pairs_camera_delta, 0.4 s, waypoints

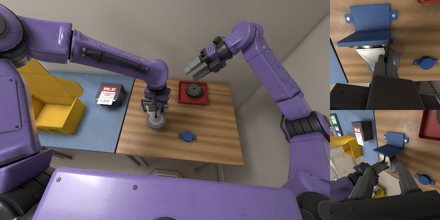R 110 -148 551, -70 41 58, 71 30 64, 49. L -30 -18 616, 0 49 87, 94 30 -16, 6. Base. Head 5 60. Camera 658, 0 -50 -87

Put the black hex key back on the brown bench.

R: position x=+1 y=+0 z=+1 rotation rx=+0.0 ry=-0.1 rz=+0.0 | L: position x=-4 y=-1 z=+3 rotation rx=-0.6 ry=-3.6 rz=-7.2 grip=-6 | base forward=+0 left=+0 turn_left=+0.0
